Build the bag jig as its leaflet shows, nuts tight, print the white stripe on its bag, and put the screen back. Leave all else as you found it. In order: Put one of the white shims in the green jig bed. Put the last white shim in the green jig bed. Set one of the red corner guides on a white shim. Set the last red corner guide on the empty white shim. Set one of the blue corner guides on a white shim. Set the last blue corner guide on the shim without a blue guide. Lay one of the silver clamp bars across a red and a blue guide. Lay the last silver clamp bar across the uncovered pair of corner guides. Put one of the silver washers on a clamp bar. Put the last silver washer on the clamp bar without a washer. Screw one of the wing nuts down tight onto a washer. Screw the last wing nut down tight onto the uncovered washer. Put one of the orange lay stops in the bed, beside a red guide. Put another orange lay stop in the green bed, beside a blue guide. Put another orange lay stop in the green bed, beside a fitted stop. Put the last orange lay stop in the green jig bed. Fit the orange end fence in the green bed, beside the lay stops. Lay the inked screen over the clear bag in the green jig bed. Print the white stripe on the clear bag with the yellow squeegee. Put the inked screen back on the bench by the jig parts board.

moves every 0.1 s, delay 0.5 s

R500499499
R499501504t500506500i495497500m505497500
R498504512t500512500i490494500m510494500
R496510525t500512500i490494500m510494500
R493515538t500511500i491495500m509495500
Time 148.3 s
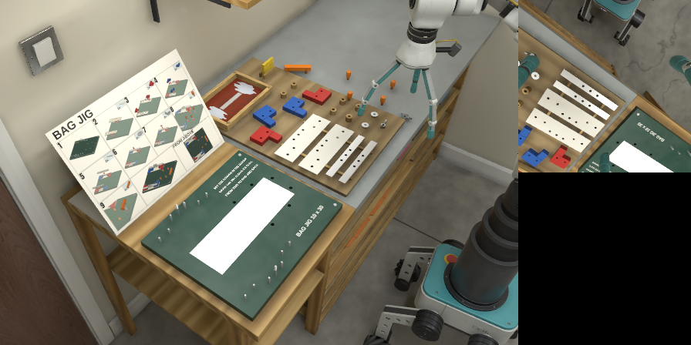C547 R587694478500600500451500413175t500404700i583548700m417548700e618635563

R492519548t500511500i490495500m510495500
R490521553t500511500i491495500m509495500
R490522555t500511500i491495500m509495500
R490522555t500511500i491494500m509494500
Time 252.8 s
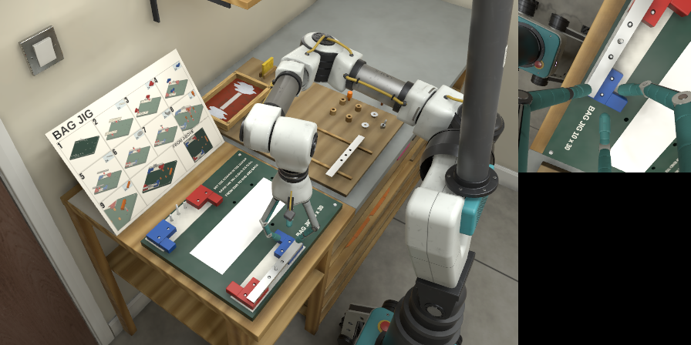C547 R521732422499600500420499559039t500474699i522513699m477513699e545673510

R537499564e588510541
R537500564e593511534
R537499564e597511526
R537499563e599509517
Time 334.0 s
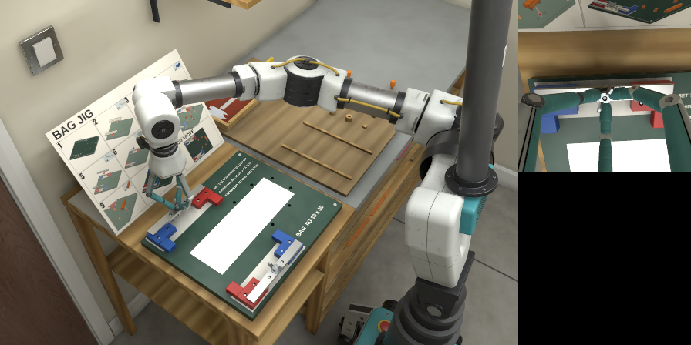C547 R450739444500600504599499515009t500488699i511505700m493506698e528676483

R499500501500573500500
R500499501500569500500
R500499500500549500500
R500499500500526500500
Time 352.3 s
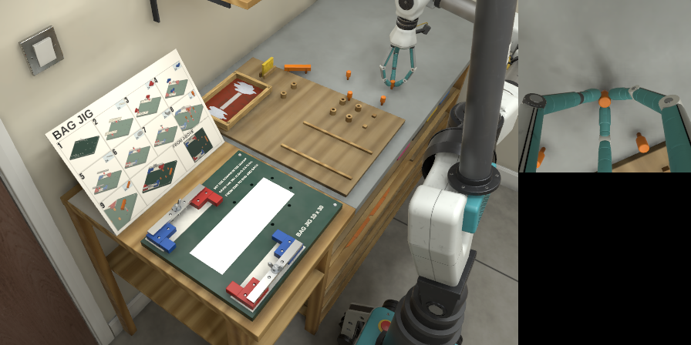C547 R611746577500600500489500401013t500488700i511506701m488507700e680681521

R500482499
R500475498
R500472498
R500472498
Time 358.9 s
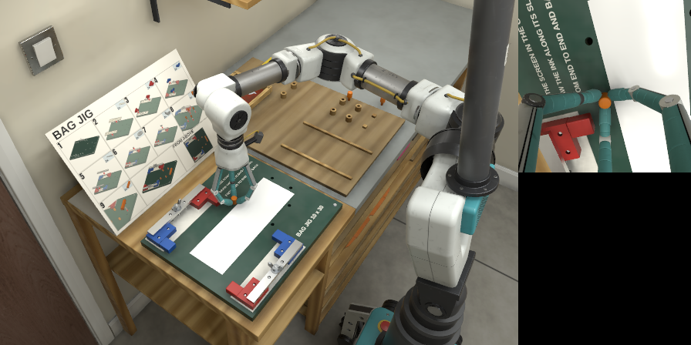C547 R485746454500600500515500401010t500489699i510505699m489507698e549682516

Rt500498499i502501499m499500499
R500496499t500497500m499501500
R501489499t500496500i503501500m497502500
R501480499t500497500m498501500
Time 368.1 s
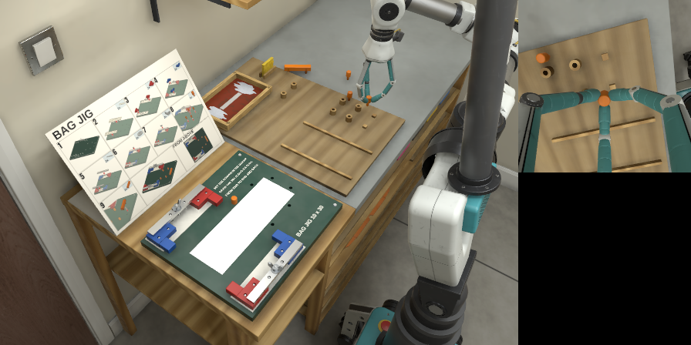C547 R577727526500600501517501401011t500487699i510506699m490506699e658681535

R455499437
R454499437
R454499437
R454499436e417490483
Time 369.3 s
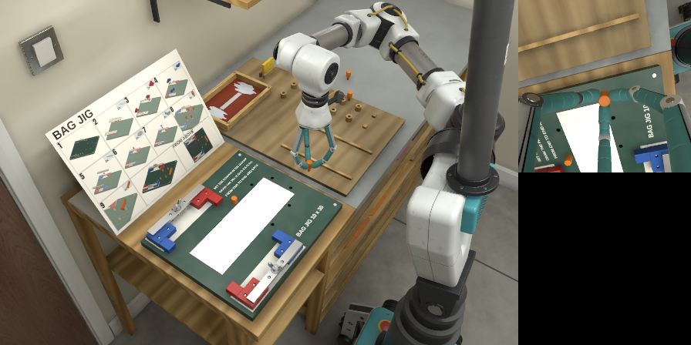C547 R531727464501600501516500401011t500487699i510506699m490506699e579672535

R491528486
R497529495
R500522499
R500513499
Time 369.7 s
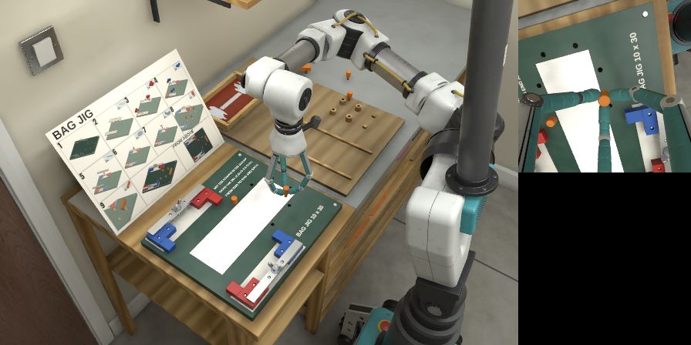C547 R514728441501600501515501401011t500487699i510506699m490506699e552669517

R501504499
hold
hold
hold
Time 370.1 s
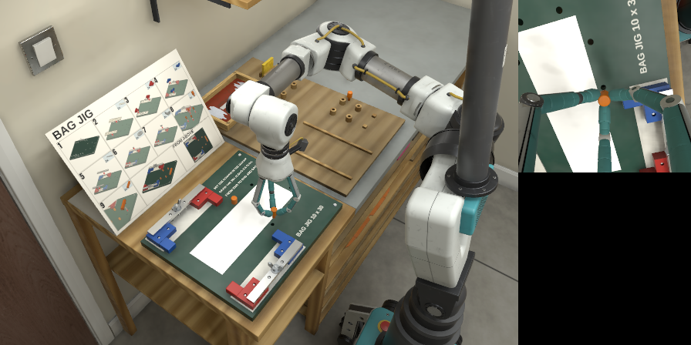C547 R510737436500600500515500401011t500487699i510506699m490506699e549674515

hold
R499502499
R498504499501500500500
R498506499
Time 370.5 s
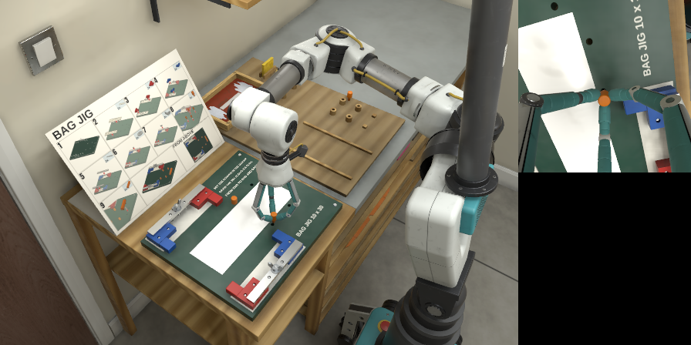C547 R510740436500600500515500401011t500487699i510506699m490506699e549675515

R499505498
R500505498
R501506498
hold
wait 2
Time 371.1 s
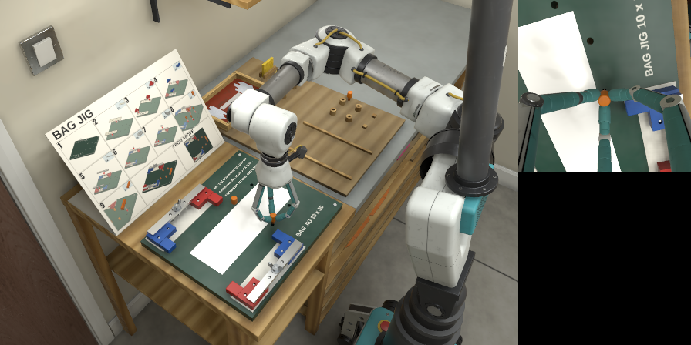C547 R510741436500600501515501401011t500487699i510506699m490506699e548676514

R500505499
R500509499i489491495
R500513499
R500514499
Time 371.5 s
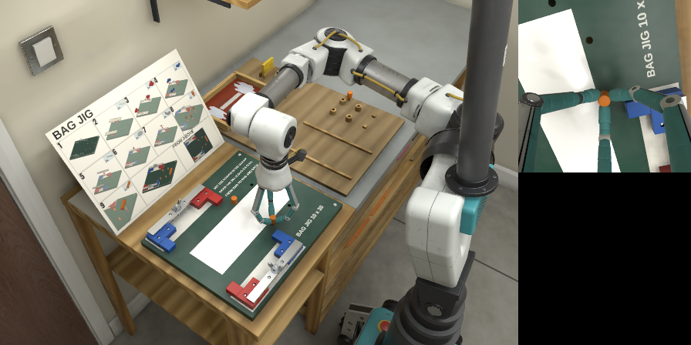C547 R510743436500600501515501401011t500488699i510506699m490506699e548677514

R501511499
R501507500
Ri489493496
hold
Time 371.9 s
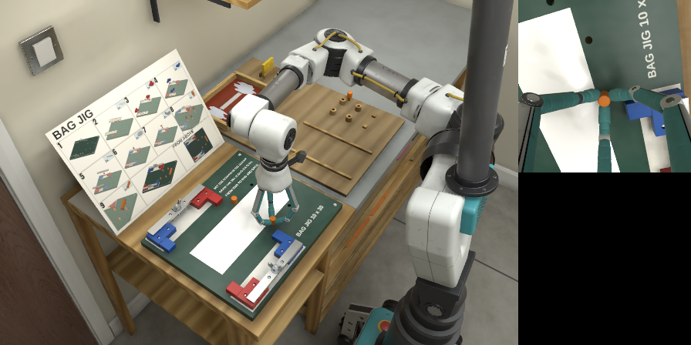C547 R510744436500600501515501401011t500487699i510506699m490505699e548677515

hold
R501502500t500507498i492495497m509494496
R501499500t500502499i497498499m503498499
R501498500t500499500i501500500m499500500
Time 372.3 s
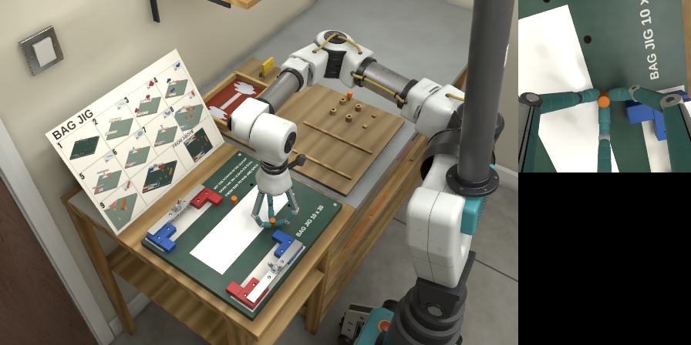C547 R510747436500600501515501401010t500487698i510505698m491505699e548679515

Rt500499500i501500500m499500500
Rt500498500i502500500m499500500
R500497499t500497500i502501500m499501500
R500490499t500497500i502501500m498501500
R500481498t500499500
R501473498i502501500m497501500
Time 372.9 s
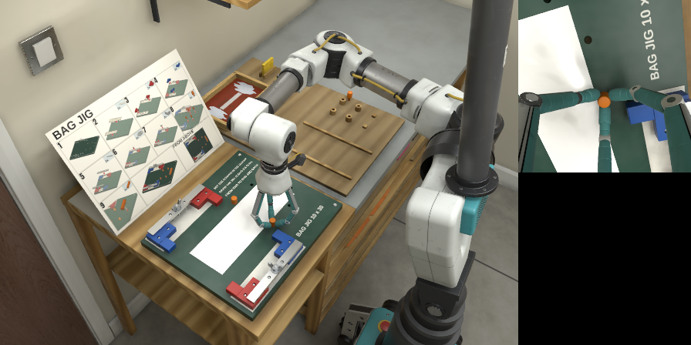C547 R510746436500600501515501401014t500486698i511507699m489507699e548679515

R502468501t500499500i502501500m497501500
R507469513t500498501i502502501
R513472529i502501501m499501500
R521482547
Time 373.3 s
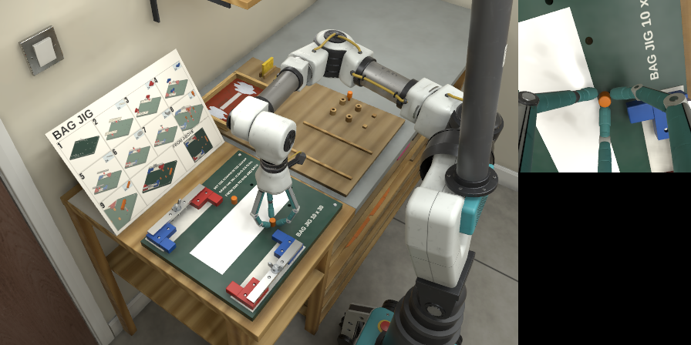C547 R510745436500600501515501401019t500483698i513507699m487508699e548678515

R527491560
R530497566500501500500
R531499568e571507542
R531499568
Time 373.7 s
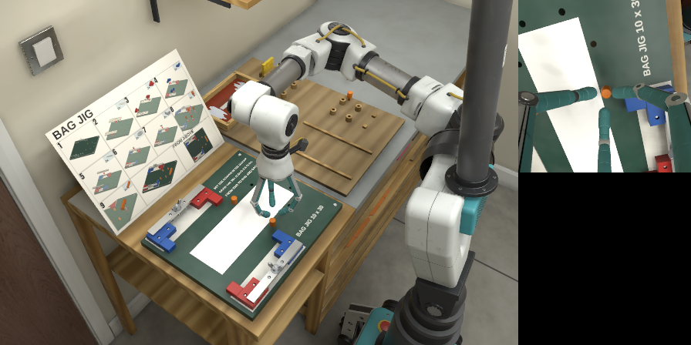C547 R511734440500600501515501401024t500481699i516509699m484509699e552672517

R530499568
R530499568
R530499568
R531498568501501500500
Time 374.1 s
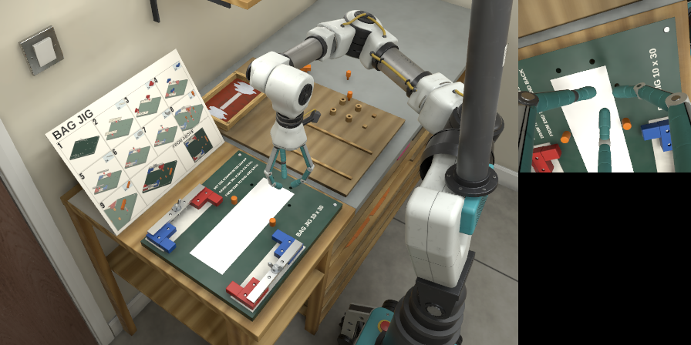C547 R521732462499600500515500401025t500481699i516509700m484509699e572674532

R531499568
R530499568e567505503
R530499568500501499500e564504500
R530498568e557502496
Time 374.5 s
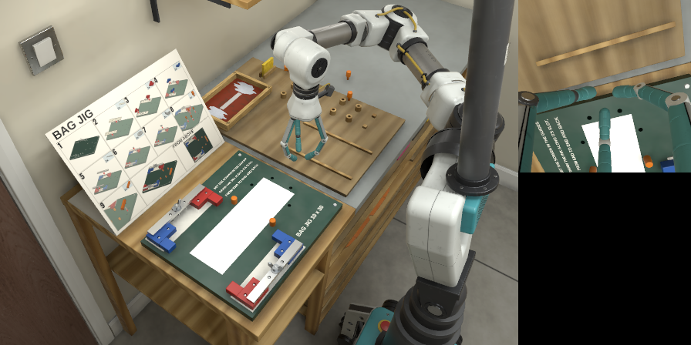C547 R531732486499600500514500401025t500481699i516509700m484509699e598677542

R531499568
R530499568
R531499568
R530499569501501500500
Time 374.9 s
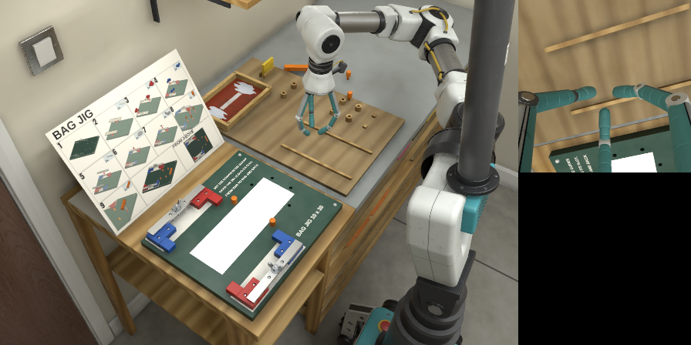C547 R542731510499600500513500401025t500481699i516509700m484509699e622679544

R530498568
R531498568
R531498568
R530499568
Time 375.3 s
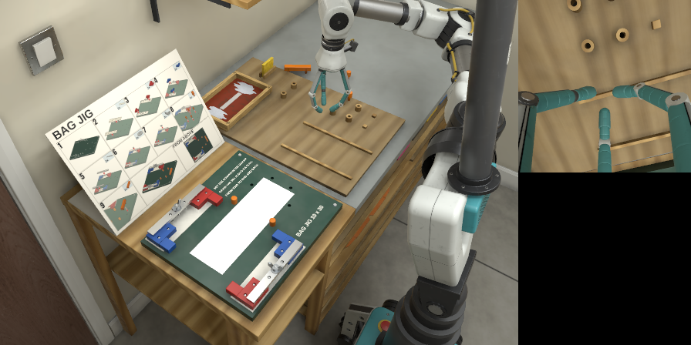C547 R552732534500600499513499401025t500481699i516509700m484509699e638680541

R530499568501501500500
R529499566
R528500562
R522505547
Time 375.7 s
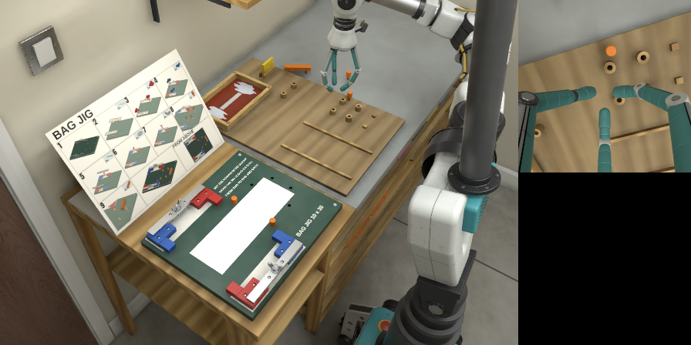C547 R563731558500600499512499401025t500481699i516509700m484509699e647681539

R514509530
R507508513
hold
R501500500
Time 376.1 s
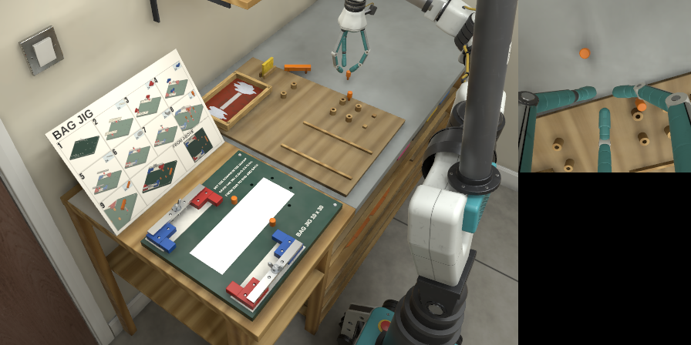C547 R573732582500600499511499401025t500481699i516509700m484509699e648681539

hold
hold
hold
R500498498
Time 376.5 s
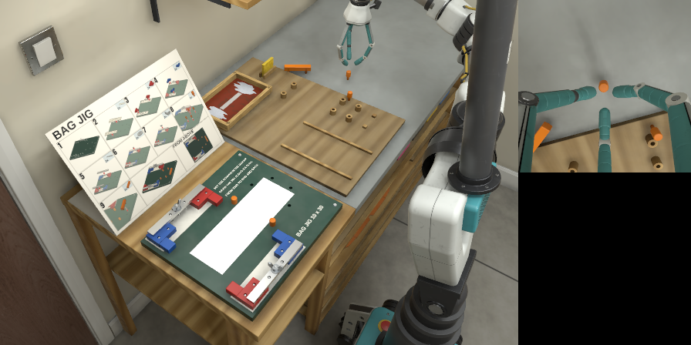C547 R577735590500600499511499401025t500481699i516509700m484509699e648681539

hold
R500498497
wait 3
R500505499
R499511499
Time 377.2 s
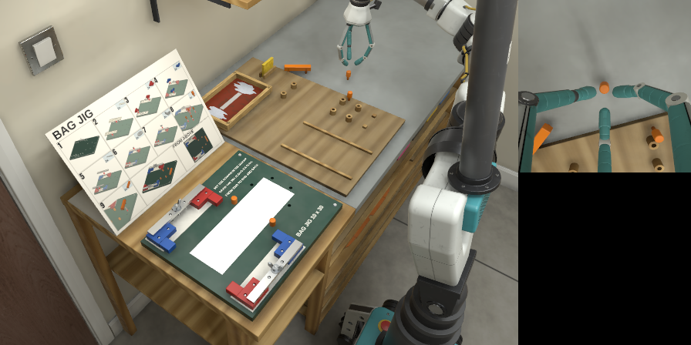C547 R577735590500600500511500401025t500481699i516509700m484509699e648681539

R500517500
R500518500
R500517499
R500515498
R500512498
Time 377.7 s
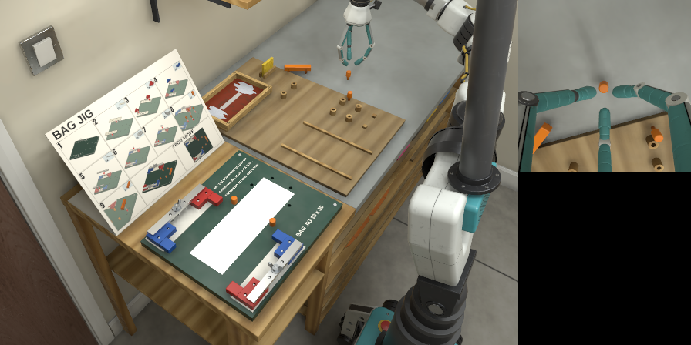C547 R577736590500600500511500401025t500481699i516509700m484509699e648682539

R500510498
hold
hold
hold
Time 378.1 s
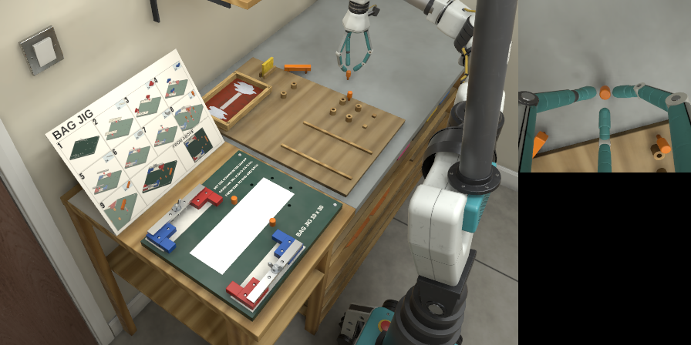C547 R576742590500600500511500401025t500481699i516509700m484509699e649683539

R501498499
hold
hold
hold
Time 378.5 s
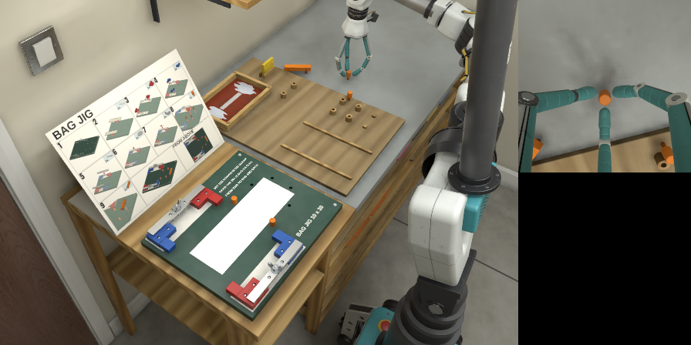C547 R576746590500600500511500401025t500481699i516509700m484509699e649683538

hold
R500499499
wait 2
Rt500505500i495498500m504498500
hold
Rt500505500i495498500
Rt500505500i496497500m503498500
Rt500505500i496497500m503498500
Rt500501500i499499500m500499500
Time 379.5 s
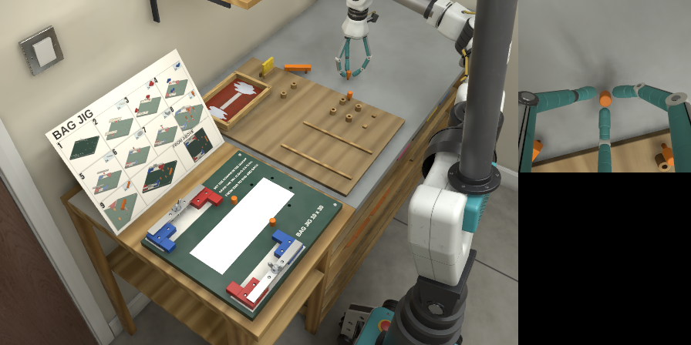C547 R576746590500600500511500401025t500481699i516509700m484509699e649684538

Rt500504498i494496497m505497498
Rt500508497i489493495m511494496
Rt500511495i486492493m514492494
Ri487492494
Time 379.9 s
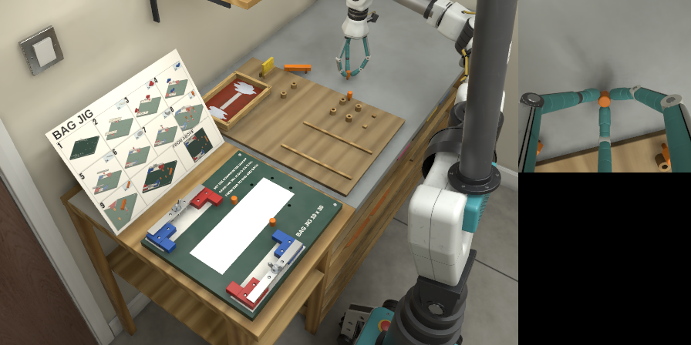C547 R576746590500600500511500401013t500488700i511507700m488507699e649684538

R501494498
R501486498t500510497
R501477499
R500472499
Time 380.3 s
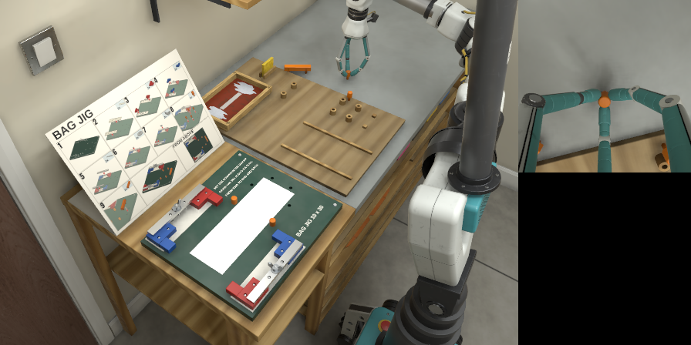C547 R576746590500600500511500401011t500488699i510506699m488507699e649684538

R500470498
R500470498e495492502
R497469493
R490468484
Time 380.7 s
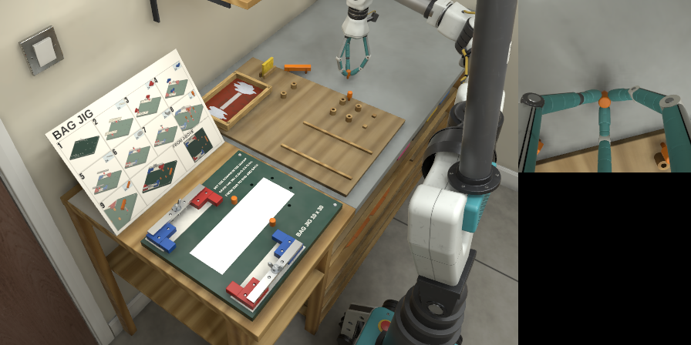C547 R577744590500600500511500401011t500489698i509506699m489507699e649683538

R479473468
R468483451
R461493439
R457498433
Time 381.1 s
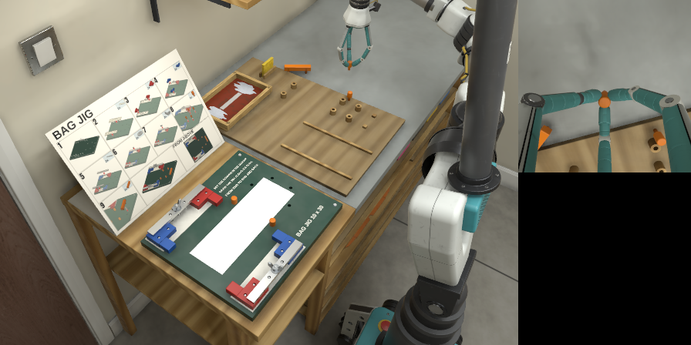C547 R577734590500600500511500401011t500489699i509506699m489506699e648681539

R456499432500499500500
R456499432
R456499432e470496506
R456499432
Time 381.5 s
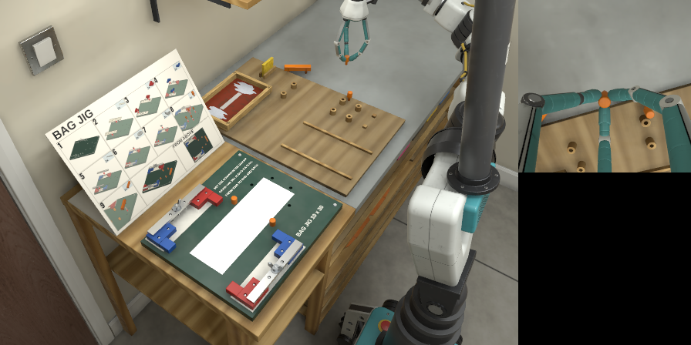C547 R569727579500600500511500401011t500489699i509506699m489506699e645679540

R456498432
R456499431499499500500
R455500432
R456499432e447496501
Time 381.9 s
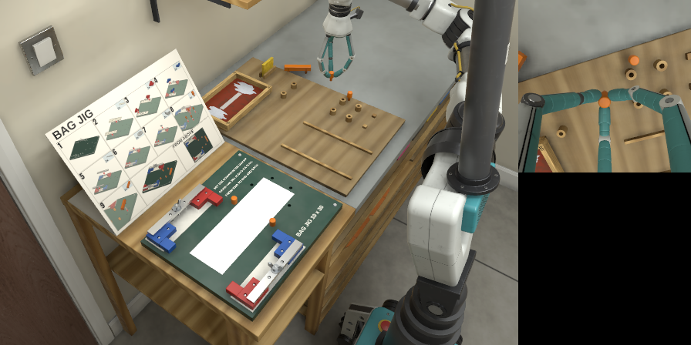C547 R554727556500600501512501401011t500489699i509506699m489506699e636679542

R456498432
R456498432
R456498432
R456499432
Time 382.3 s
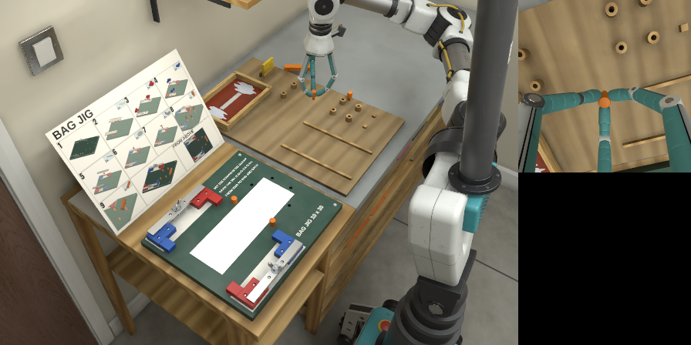C547 R538727533500600501513501401011t500489699i509506699m489506699e620678544

R456499432
R456499432t500509497i487493495m514493494e437494477
R457500433499499501500e439494473
R459503436
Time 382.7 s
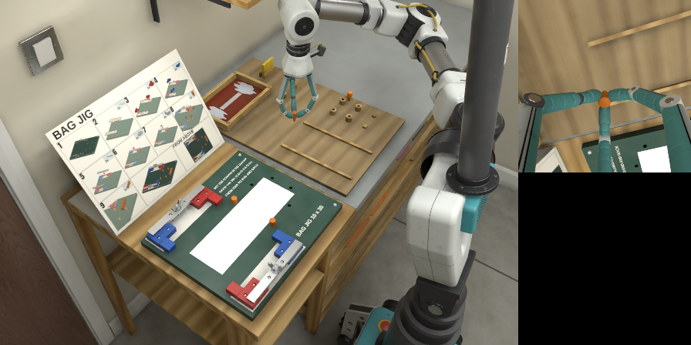C547 R523727510500600501513501401011t500489699i509506699m489506699e599676542

R466511447
R478522465
R489529482500500500500
R497531493
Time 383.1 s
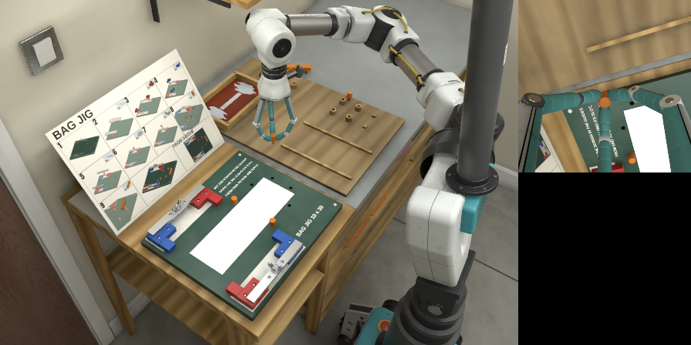C547 R507727487501600500513500401011t500489699i509506699m489507699e575674534

R500523498
R501513499500500501500
hold
hold
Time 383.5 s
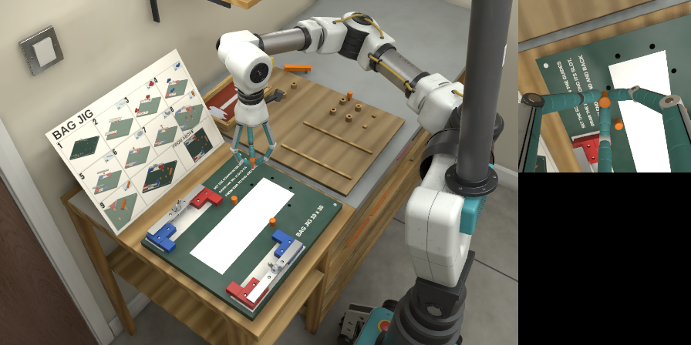C547 R497730471500600500514500401011t500489699i509506699m489507699e563674527

hold
hold
hold
R502501499499500501500
